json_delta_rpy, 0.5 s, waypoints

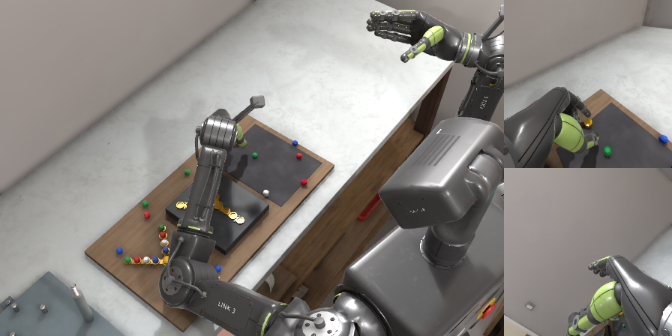R 368 -256 358, 30 95 6, 95 -30 7, 96, tips 15 -12 123, 21 106 124, 4 106 125, -13 107 122, -28 104 102. L 575 -45 46, -8 -45 -89, -99 16 1, 17, tips 15 -25 124, 15 -69 125, 6 -44 74, -10 -40 66, -21 -39 60. Camera -157 536 1093, 48 -41 -78, -65 -76 0

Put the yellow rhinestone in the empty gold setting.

{"right": {"position": {"x": -0.1, "y": 0.2, "z": 0.1}, "rotation": {"roll": -0.1, "pitch": 0.0, "yaw": 0.0}}, "left": {"position": {"x": 15.0, "y": 2.7, "z": -11.4}, "rotation": {"roll": -0.2, "pitch": -0.2, "yaw": 0.0}, "thumb": {"thumb_x": 0.1, "thumb_y": 0.1, "thumb_z": 0.0}, "index": {"index_x": -0.2, "index_y": -0.2, "index_z": 0.0}, "middle": {"middle_x": -0.1, "middle_y": 0.0, "middle_z": 0.1}, "ring": {"ring_x": -0.1, "ring_y": 0.0, "ring_z": 0.0}, "little": {"little_x": -0.2, "little_y": 0.0, "little_z": -0.1}}}
